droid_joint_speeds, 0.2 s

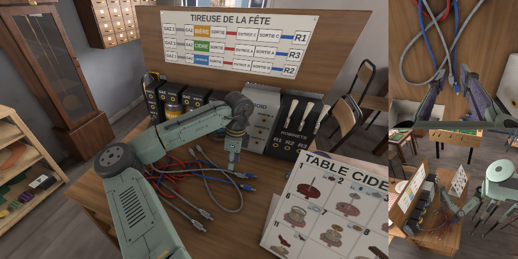R joints -64 86 77 111 -94 -101 42, 679 58 65, 0 -7 -100, 100 1 0, 30. Torso joints 603. Base. Camera 235 33 564, 72 30 -63, 38 -92 0

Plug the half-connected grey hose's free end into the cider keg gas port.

[-0.03, -0.03, 0.16, 0.13, 0.17, 0.00, -0.24, 0.89, 0.000, 0.000, 0.000, 0.00]
